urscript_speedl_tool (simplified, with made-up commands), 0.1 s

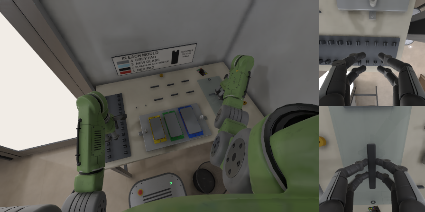R 390 704 515, 0 100 0, -97 0 -25, 11, tips 18 -13 145, 18 14 145, -18 14 146, -18 -13 146. L -224 644 250, 0 100 0, 25 0 -97, 28, tips 18 22 147, 18 -22 146, -18 -22 146, -18 22 146. Base. Head -15 58. Camera 744, 0 85 53, 100 0 0

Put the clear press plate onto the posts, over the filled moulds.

right: speedl(in_tool([-0.001, -0.001, -0.050, 0.00, 0.00, 0.00]), a=5)
right: rq_move(255)
right: set_thumb([0.000, 0.000, 0.000])
right: set_index([0.000, 0.000, 0.000])
right: set_middle([0.000, 0.000, 0.000])
right: set_ring([0.000, 0.000, 0.000])
left: speedl(in_tool([0.000, 0.000, 0.000, 0.00, 0.00, 0.00]), a=5)
left: rq_move(198)
left: set_thumb([0.000, 0.000, 0.000])
left: set_index([0.000, 0.000, 0.000])
left: set_middle([0.000, 0.000, 0.000])
left: set_ring([0.000, 0.000, 0.000])
set_base([0.000, 0.000, 0.00])
set_head([0.00, 0.00])
